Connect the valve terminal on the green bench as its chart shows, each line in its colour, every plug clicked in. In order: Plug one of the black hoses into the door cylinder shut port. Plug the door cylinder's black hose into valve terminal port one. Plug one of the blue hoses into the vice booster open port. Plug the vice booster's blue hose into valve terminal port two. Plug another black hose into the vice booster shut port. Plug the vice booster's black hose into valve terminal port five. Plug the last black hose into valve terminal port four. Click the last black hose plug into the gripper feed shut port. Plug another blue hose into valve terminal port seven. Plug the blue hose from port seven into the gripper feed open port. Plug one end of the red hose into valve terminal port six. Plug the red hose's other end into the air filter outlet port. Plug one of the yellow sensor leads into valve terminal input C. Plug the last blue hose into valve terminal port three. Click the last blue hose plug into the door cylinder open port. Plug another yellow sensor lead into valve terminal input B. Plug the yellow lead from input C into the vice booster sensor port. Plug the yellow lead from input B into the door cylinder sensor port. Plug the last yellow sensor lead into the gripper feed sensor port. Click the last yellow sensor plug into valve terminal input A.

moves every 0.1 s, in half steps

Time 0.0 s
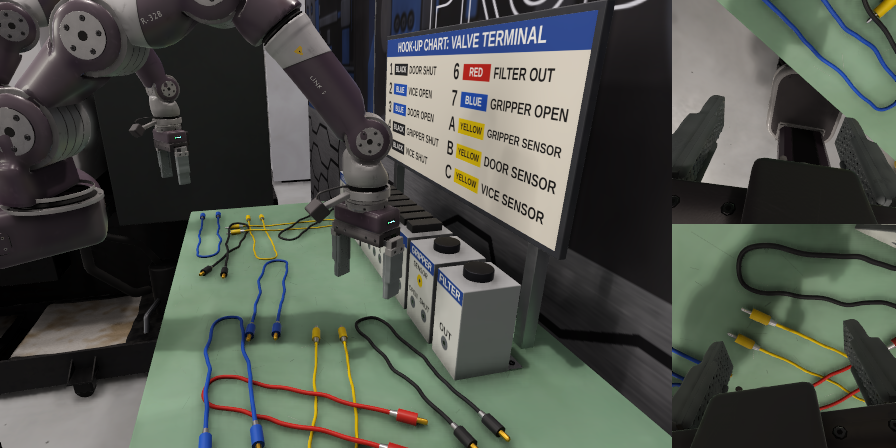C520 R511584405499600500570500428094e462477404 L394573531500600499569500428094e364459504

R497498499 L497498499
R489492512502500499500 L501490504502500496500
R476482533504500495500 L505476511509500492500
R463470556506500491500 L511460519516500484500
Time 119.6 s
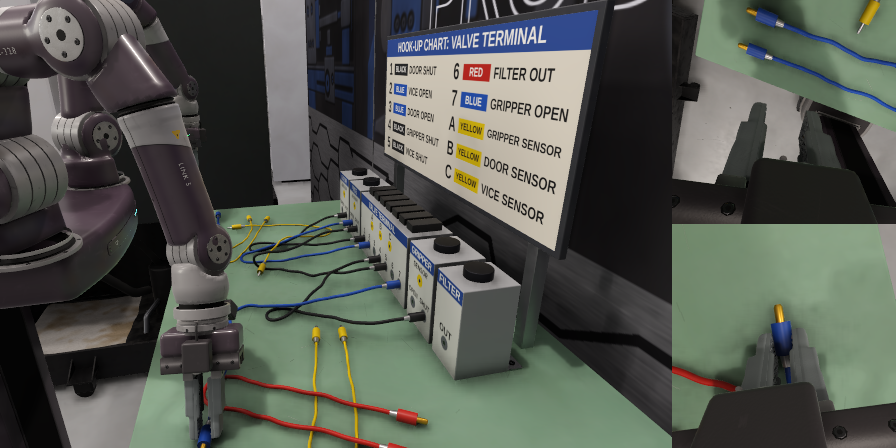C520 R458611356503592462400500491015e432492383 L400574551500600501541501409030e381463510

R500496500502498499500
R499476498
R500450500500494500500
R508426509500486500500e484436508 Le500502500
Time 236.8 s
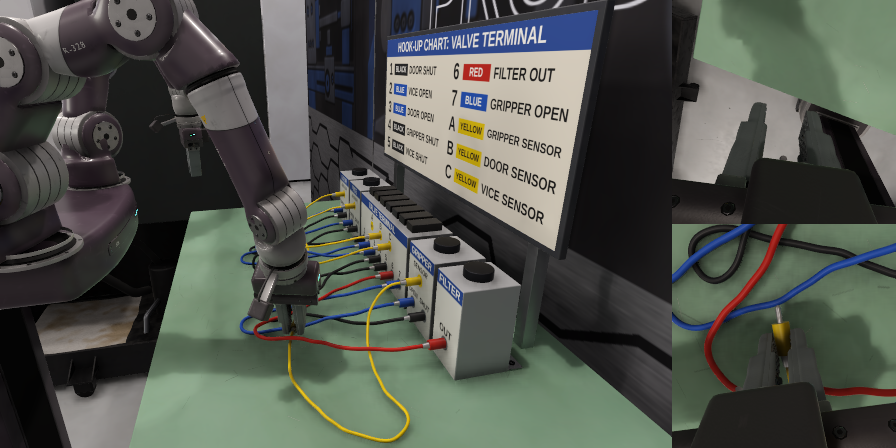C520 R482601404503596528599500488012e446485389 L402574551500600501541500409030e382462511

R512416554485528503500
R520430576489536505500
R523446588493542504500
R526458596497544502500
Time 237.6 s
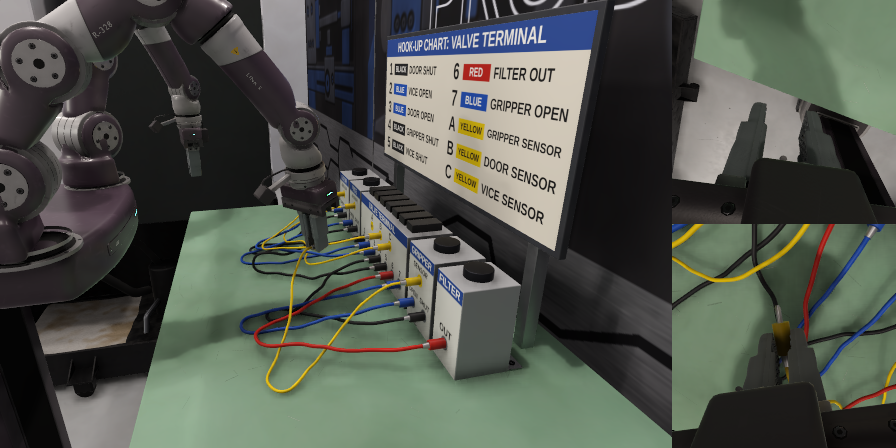C520 R491582440511599513575500434012e439477412 L402574551500600501541501409030e382462511

R527494605506548494500
R527492605509548492500
R529488604511548488500
R532490601510548483500
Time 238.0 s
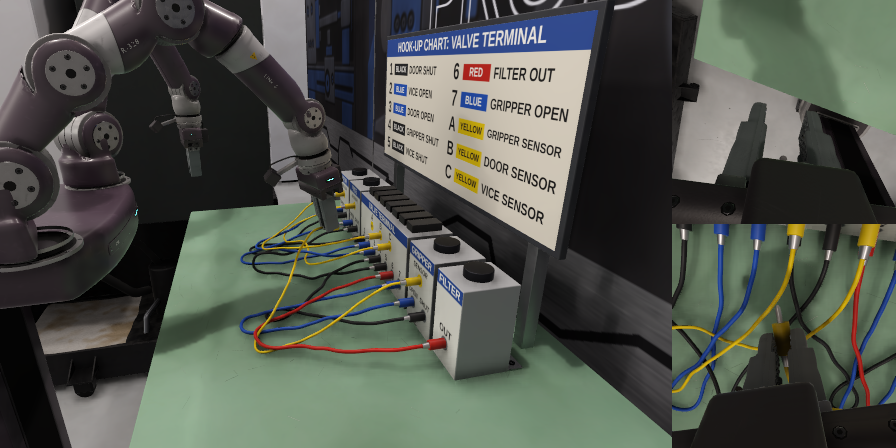C520 R497581463520597511548500412012e440483425 L402574551500600501541500409030e382462511

R541508590509544482500
R547528574508536483500
R542540544505524489500
R528540517
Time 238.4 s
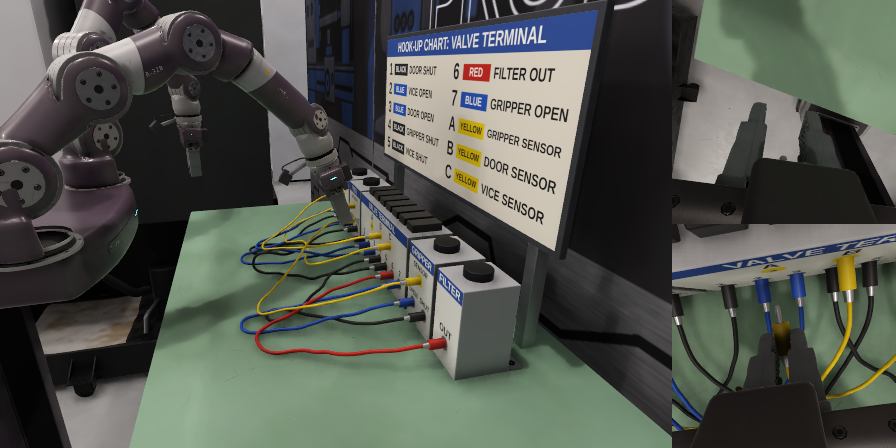C520 R506585479533594507523500403012e443494435 L402574551500600500541500409030e382462511

R513524501
R502508496502500499500
hold
hold
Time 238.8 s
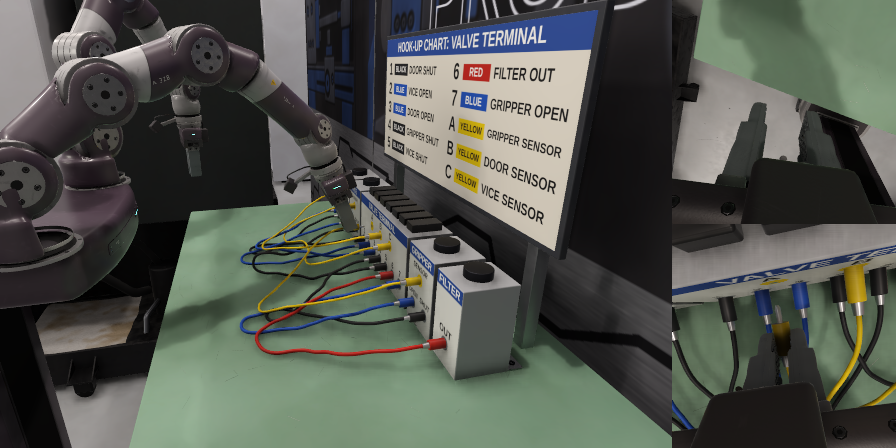C520 R508589479534594508522500403012e444497436 L402574551500600500541500409030e382462511

R512498499
R522498500
R520498501
R516498502
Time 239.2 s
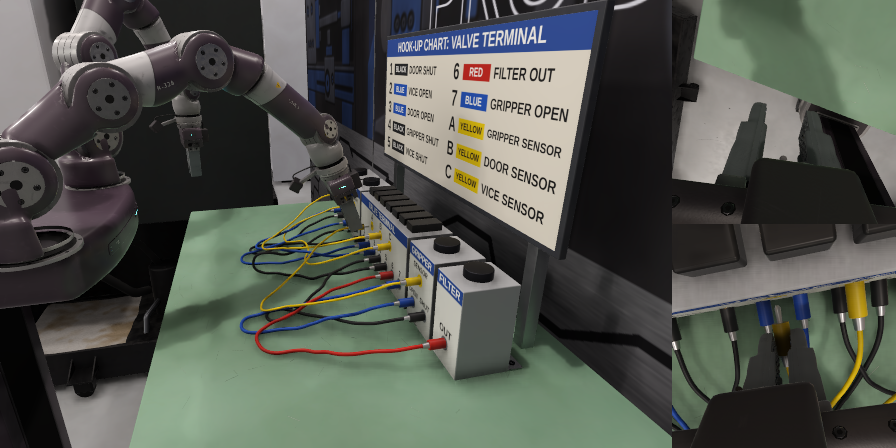C520 R511589480533594508522500403012e446499437 L402574551500600500541500409030e382462511

R514498500
R513498501
R507498500
hold
